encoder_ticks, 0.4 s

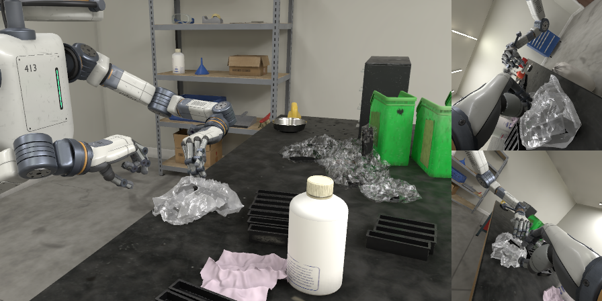R joints 16 36 -5 106 101 -71 -55, 420 -100 138, 18 57 -81, 23 77 59, 24, tips 15 27 124, 23 66 126, 6 67 126, -10 40 66, -22 39 60. L joints 46 42 -48 77 124 -69 -103, 469 79 82, 23 -54 -81, 30 83 -47, 0, tips 11 -41 124, 18 -51 126, 4 -47 125, -12 -47 122, -28 -89 109. Torso joints 498. Camera 890 -741 425, -37 88 -29, 92 38 -1
2234,2462,1990,3253,3194,1242,1423,24,15,27,124,23,66,126,6,67,126,-10,40,66,-22,39,60,2575,2522,1502,2919,3461,1262,881,0,11,-41,124,18,-51,126,4,-47,125,-12,-47,122,-28,-89,109,498

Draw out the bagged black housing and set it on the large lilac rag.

2243,2389,1907,3231,3097,1314,1425,24,15,27,124,24,66,125,6,67,126,-10,40,66,-21,39,59,2572,2511,1516,2884,3482,1235,850,0,17,-60,116,20,-35,119,4,-41,122,-12,-47,122,-28,-88,109,498
